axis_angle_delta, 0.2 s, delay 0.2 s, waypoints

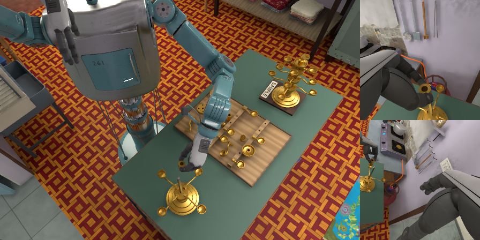R 287 -30 1455, 0 0 -100, 100 0 0, 96, tips 15 -12 123, 21 106 124, 4 106 125. L 567 218 1143, -7 -54 -84, -99 11 1, 10, tips 16 -28 124, 16 -61 125, 7 -45 63. Base. Camera 909 209 1939, -54 3 -84, 15 99 -7

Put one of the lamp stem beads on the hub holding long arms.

right position: 0.0 0.0 0.0; rotation: 0.91 0.34 0.25 0.1
left position: 2.0 -1.9 -0.4; rotation: 0.00 -0.83 0.56 0.7; gripper: 0.0; thumb: 0.1 -1.5 -0.4; index: 0.2 1.4 -0.5; middle: 0.0 0.0 0.1
base: 0.0 0.0 0.0
